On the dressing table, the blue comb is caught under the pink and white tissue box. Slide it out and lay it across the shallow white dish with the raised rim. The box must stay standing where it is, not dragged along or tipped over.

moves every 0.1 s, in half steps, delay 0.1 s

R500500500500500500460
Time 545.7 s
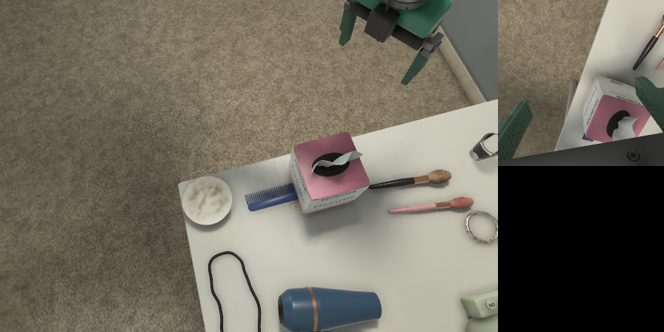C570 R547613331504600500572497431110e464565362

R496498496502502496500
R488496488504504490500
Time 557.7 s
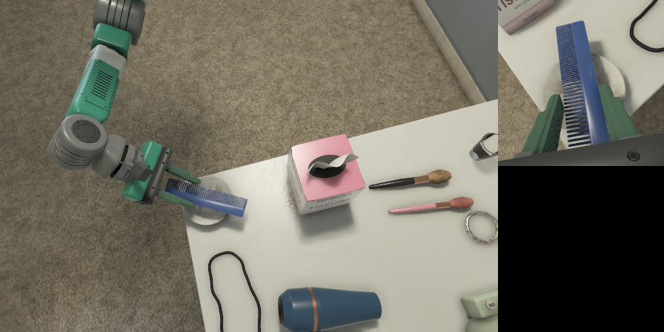C570 R465662288570568480473500404039e422639385

R500528500500498500500e498500502
R498526500
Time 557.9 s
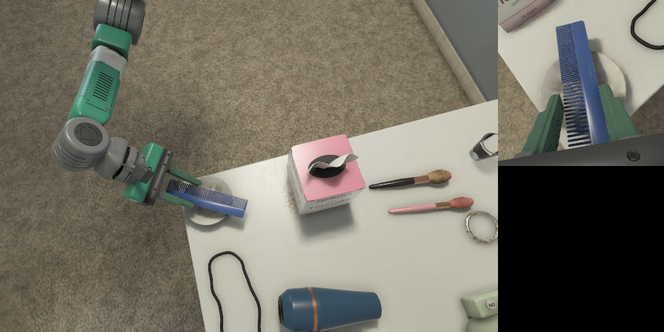C570 R465665289571568480473500404039e421639386

R498520500
R500512500
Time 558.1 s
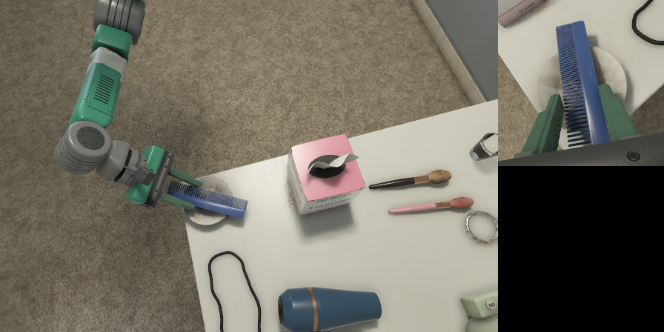C570 R465667288571568481473500404039e422639386

R500506500
hold
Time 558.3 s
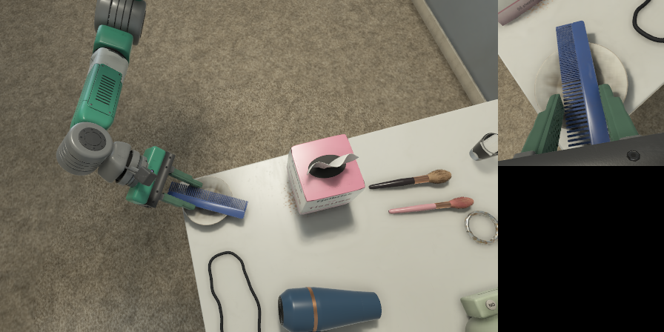C570 R465668288571568480473500404039e422639386

hold
R500500500500500500521
hold
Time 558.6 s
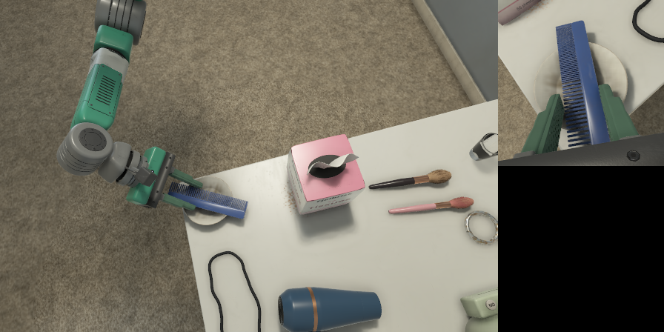C570 R465668288571568480473500404039e422639386

hold
hold
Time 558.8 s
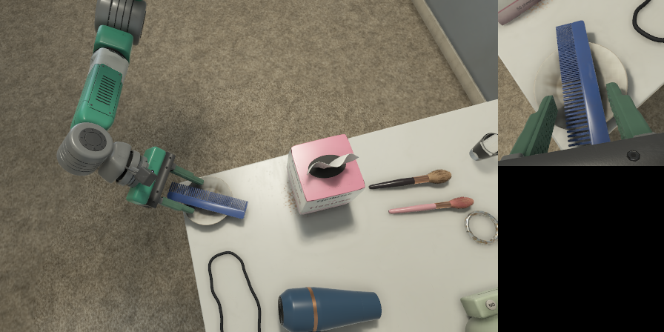C570 R465668288571568480473500404060e422639386

R498498500
R494480502
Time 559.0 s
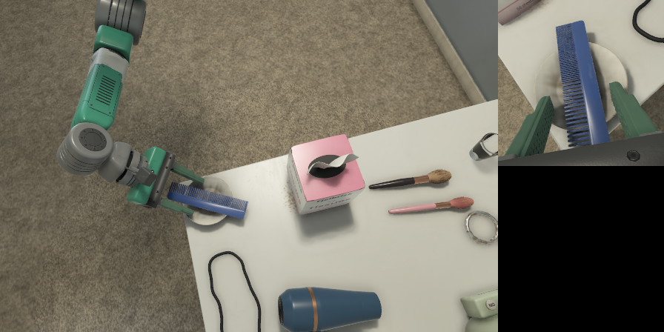C570 R465668288571568480473500404060e422639386

R488458504
R472432509500500496500
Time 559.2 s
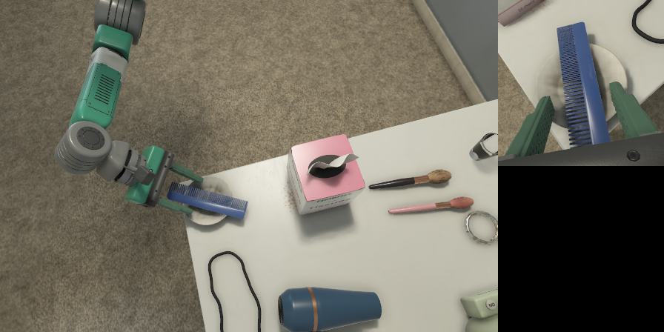C570 R464664289571568480473500404060e421639386

R456418511498500494500
R438412517498500490500
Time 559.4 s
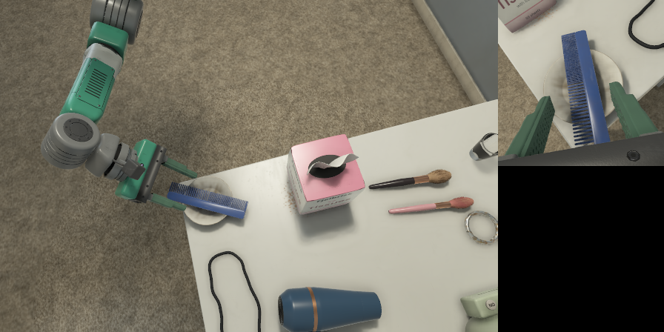C570 R460656290572566480473500404060e419637386

R434420519498500490500e462480509
R440438517498500490500
